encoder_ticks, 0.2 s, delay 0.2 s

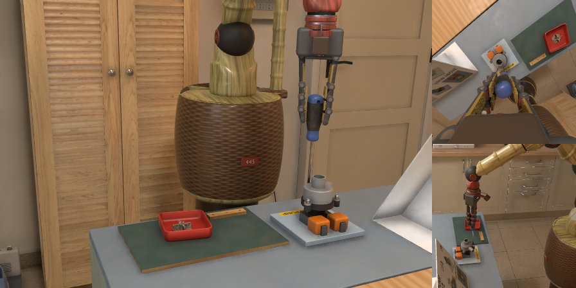R joints 4 17 25 83 0 54 23, 643 -43 253, 0 0 -100, -46 -89 0, 32. Torso joints 257. Base. Camera 1520 -568 445, -91 32 -26, 32 95 2
2097,2244,2332,2995,2052,2668,2308,32,257,0,0,2048

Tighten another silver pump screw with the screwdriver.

2083,2244,2319,2981,2054,2696,1784,21,257,0,0,2048
